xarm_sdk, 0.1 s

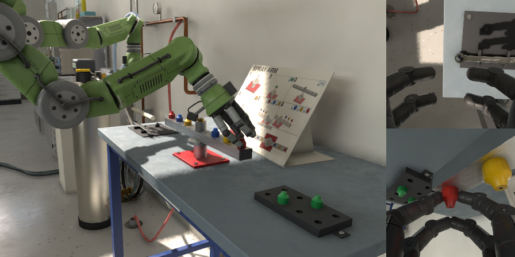R 588 -287 115, 45 -46 -77, 71 71 0, 15, tips 18 -15 145, 18 15 145, -18 4 141, -18 -5 141. L 561 441 159, -1 -1 -100, 2 -100 1, 35, tips 19 25 130, 18 -25 131, -18 -25 130, -18 25 130. Base. Camera 86 -923 328, 47 85 -23, 88 -48 1
right.set_servo_cartesian([588.1, -286.6, 114.6, -179.9, 40.0, 135.0])
right.set_gripper_position(98)
right.move_thumb(18.5, -15.3, 144.8)
right.move_index(18.4, 15.2, 145.1)
right.move_middle(-18.4, 4.5, 141.2)
right.move_ring(-18.4, -4.9, 141.0)
left.set_servo_cartesian([561.3, 440.7, 158.7, 179.7, 0.3, 0.9])
left.set_gripper_position(233)
left.move_thumb(19.0, 25.4, 130.3)
left.move_index(18.4, -25.2, 130.8)
left.move_middle(-18.4, -24.6, 130.4)
left.move_ring(-18.4, 25.0, 130.5)
base.move(0.0, 0.0, 0.0)

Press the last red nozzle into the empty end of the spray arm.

right.set_servo_cartesian([588.5, -286.3, 114.0, -179.9, 40.0, 135.0])
right.set_gripper_position(8)
right.move_thumb(18.5, -11.4, 143.3)
right.move_index(18.4, 8.8, 143.6)
right.move_middle(-18.4, 0.0, 139.8)
right.move_ring(-18.4, -0.4, 139.6)
left.set_servo_cartesian([561.3, 441.0, 158.3, 179.6, 0.4, 0.9])
left.set_gripper_position(231)
left.move_thumb(18.9, 25.9, 131.2)
left.move_index(18.4, -25.6, 130.6)
left.move_middle(-18.4, -24.5, 130.3)
left.move_ring(-18.4, 24.5, 130.4)
base.move(0.1, 0.1, 0.0)
